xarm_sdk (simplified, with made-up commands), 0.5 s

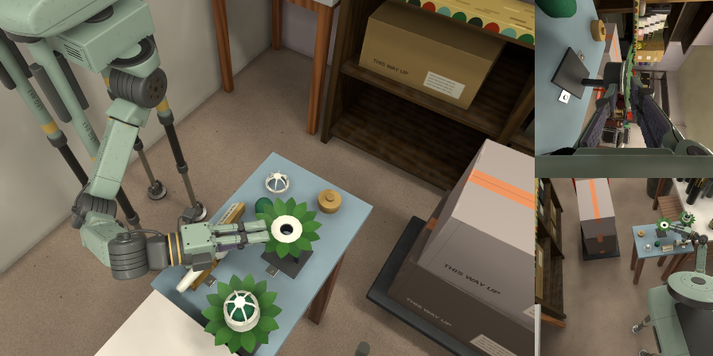R 734 -197 964, 67 73 -14, 9 11 99, 20. Base. Camera 960 -496 1669, -33 49 -81, 84 54 -1
arm.set_servo_cartesian([734.0, -197.3, 963.7, 98.1, 0.4, 137.6])
arm.set_gripper_position(142)
base.move(0.0, 0.0, 0.0)

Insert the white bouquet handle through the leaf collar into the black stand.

arm.set_servo_cartesian([690.6, -230.5, 968.7, 108.7, -2.6, 128.8])
arm.set_gripper_position(425)
